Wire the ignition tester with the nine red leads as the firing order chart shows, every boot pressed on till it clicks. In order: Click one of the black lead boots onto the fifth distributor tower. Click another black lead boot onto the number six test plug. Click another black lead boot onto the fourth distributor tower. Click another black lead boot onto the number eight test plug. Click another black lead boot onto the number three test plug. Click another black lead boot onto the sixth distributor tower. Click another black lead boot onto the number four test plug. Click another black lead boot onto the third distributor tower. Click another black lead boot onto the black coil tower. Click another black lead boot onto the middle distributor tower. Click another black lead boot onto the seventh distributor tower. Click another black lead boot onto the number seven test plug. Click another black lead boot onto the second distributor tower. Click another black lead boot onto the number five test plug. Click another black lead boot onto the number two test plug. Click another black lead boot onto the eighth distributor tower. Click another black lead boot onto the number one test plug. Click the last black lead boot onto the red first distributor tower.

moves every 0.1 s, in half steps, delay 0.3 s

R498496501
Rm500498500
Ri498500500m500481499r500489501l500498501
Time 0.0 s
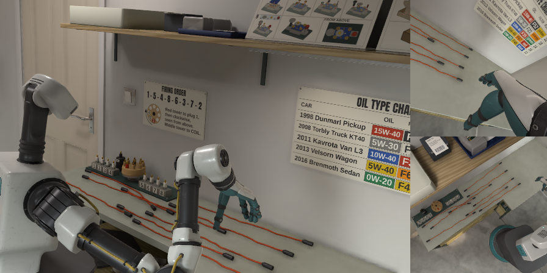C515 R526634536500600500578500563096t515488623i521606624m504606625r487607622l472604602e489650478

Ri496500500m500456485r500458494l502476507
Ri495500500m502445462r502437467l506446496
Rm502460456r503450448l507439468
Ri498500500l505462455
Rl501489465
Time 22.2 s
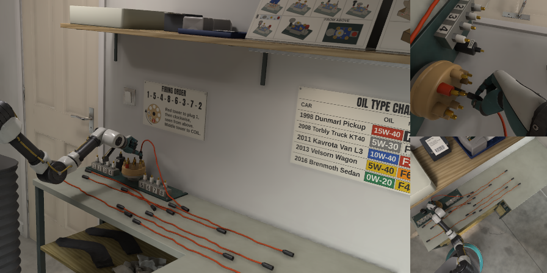C515 R428667788578550537458499591003t516534624i516558625m506545562r490543555l478543550e350664695

Rt505531485i504470484
Rt507532484i507469484
hold
R499506498502500500500
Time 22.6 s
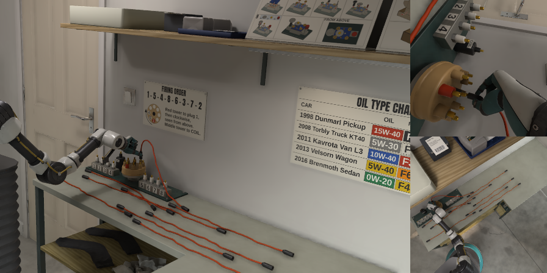C515 R428667788578550538458497591002t515535624i516559625m506545563r490543555l478542551e350664695

R499510496505500503500
R500516494511500507500
R502522492515500508500
R502526492515500508500
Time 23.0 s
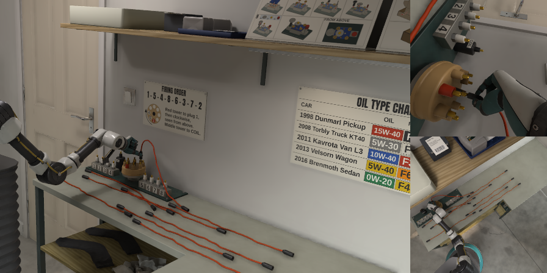C515 R428667788578550538458496591001t515536624i516559625m506545563r490543555l478542551e350664694

R500530492509500506500
R501532494502500507500
hold
R503528497497500503500t505531485i507467483
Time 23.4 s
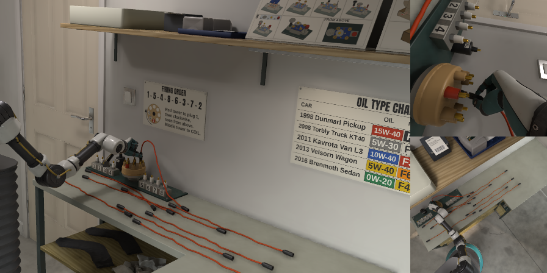C515 R428669787576548544458485589001t514536623i516559625m506545563r490543555l478542551e350666690

hold
hold
hold
R501520496
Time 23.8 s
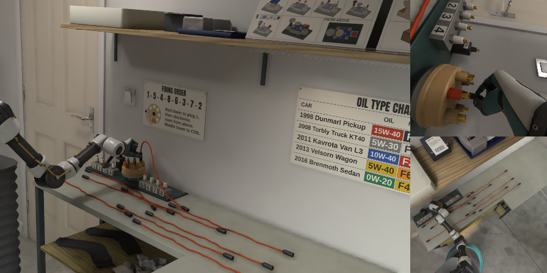C515 R428669787575548545458482589000t512537623i515560625m506545563r490543555l478542551e350666689

hold
hold
hold
hold
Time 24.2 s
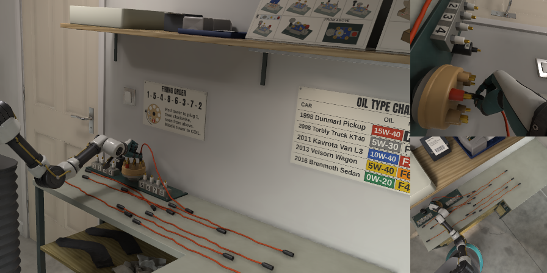C515 R428670787575548545458482589000t512538623i515561626m506545563r490543555l478542551e350667689

R499510498490500499500
R498500500484500498500
R496492501481500495500
R496484501483500494500
R496484499489500495500
hold
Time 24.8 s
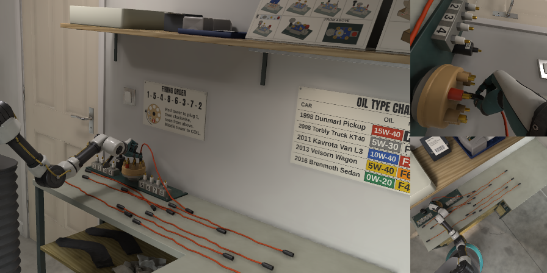C515 R428670787575549544458486589000t513538623i515560625m506545563r490543555l478542551e350666690

hold
R496492499
R496496501t502523490i505474488
Rt500509497i501491497
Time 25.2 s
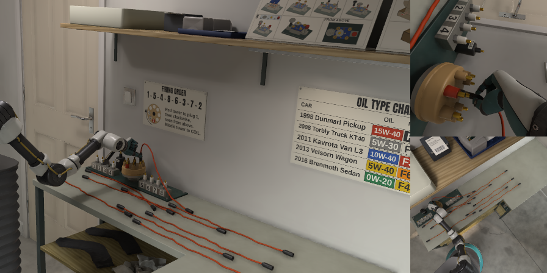C515 R428669788576551540457494590001t515537623i516560625m506545563r490543555l478542551e350665693

R496496501t500499500i500501500
Rt500498500i499504500
Rt500496500i499505500
Rt500494500i499507500m500498503r500498504l501499504
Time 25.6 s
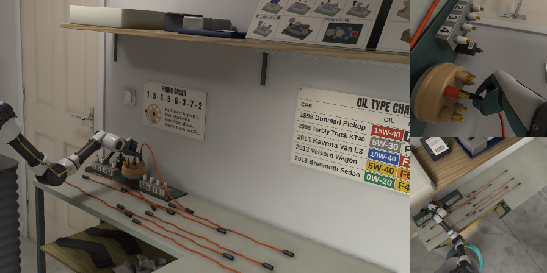C515 R428669788577550540457494590002t515535624i516560625m506545563r490543555l478542551e350665693

Rt500494500i500503500m500499504r500496505l501499503
Rt500496500m500499507r500499505l501498506
R496498499t500499500m500500505r500500503l500500503
R494496499r500500502l500500503
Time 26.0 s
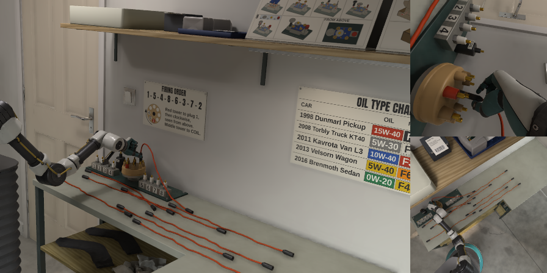C515 R428669788577550540457494590011t515530624i515567625m506544564r490542558l478541553e349665693

R489492495m500500502r500500502
R482486491m500500502r500500502l500500502
R471478484t500499501i500501500m500500502r500500502l501500501
R452470471t500499500m500500502r500500502l501500501
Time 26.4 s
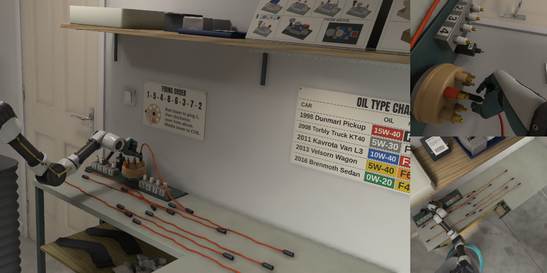C515 R428669788577550540457494590013t515527624i515567626m506543570r490541562l478540557e349665693

R435466456m500500502r500500502
R421468438500504502500m500500502l500499501
R418474425500508502500r500499501
R428484411500516502500
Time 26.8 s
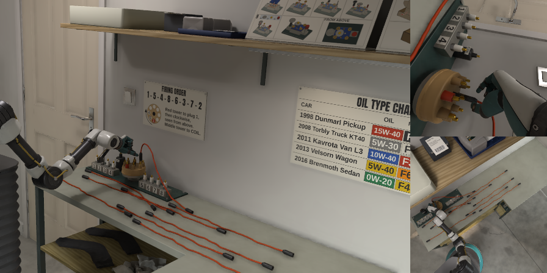C515 R421665784577550540457494590014t515527624i515568626m507543572r490541564l479540559e346668691

R449492402500526502500
R488500400499534504500
R525506403500540506500
R555510413500542506500
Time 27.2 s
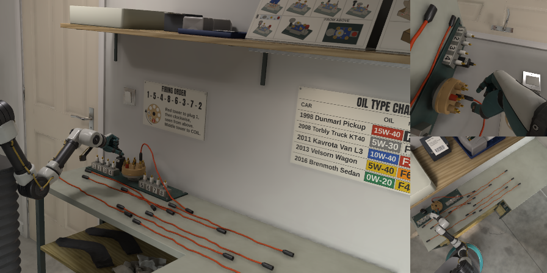C515 R406661768579551534464494593014t515527624i515568626m507543574r490540566l478539560e336676682

R569510423501544504500
R576510431499542504500
R577510433499542504500
R579510432499542504500
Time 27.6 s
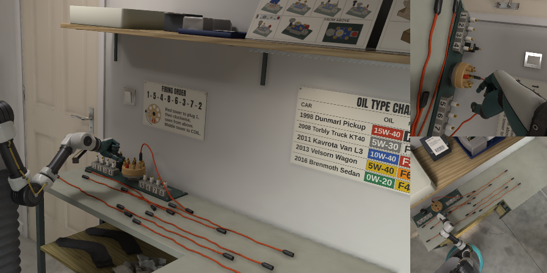C515 R413663749583554513490492599014t515527624i515568626m507543574r490540566l478539560e334679669

R582512428501542504500
R582510428501536504500
R576510431500530502500
R557506446500522502500
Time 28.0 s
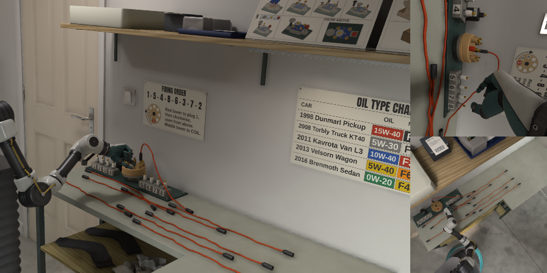C515 R429666734581557489519493598014t515527624i515568626m507543574r490540566l478539560e344676661

R536504464500512502500
R515498483500506500500
R503498495
hold
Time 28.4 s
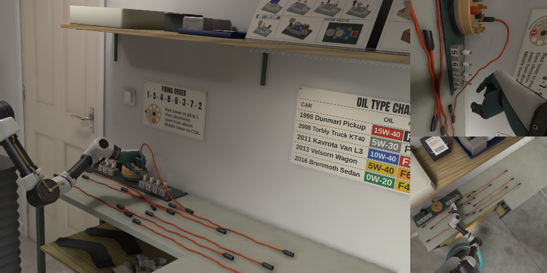C515 R442668722576559474537493593014t515527624i515568626m507543574r490540566l478539560e355670652

hold
hold
B499499502
B495495506
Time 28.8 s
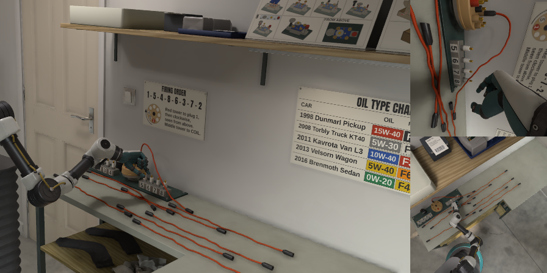C515 R444669720576559473538493592014t515527624i515568626m507543574r490540566l478539560e357669651

B490490513
B485484521
B480479527
B476475532
B473471536
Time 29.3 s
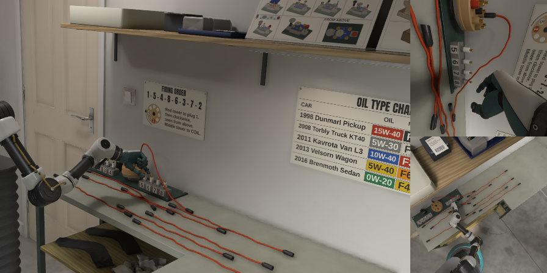C515 R444669722577559474537493593014t515527624i515568626m507543574r490540566l478539560e358668649

B471468540
B469467542
B468466544
B469466543
